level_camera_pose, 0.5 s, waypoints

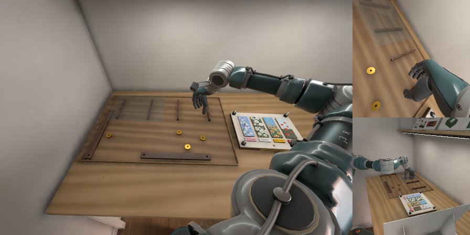R 113 451 488, 8 98 -16, -44 18 88, 40, tips 15 19 124, 21 74 125, 4 74 125, -12 76 122, -28 78 109. Base. Head -38 46. Camera 559, 0 72 69, 100 0 0
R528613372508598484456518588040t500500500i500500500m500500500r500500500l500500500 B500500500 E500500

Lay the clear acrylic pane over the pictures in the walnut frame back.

R503613371529595491409531529025t500510500i500490500m500493500r500491500l500491500
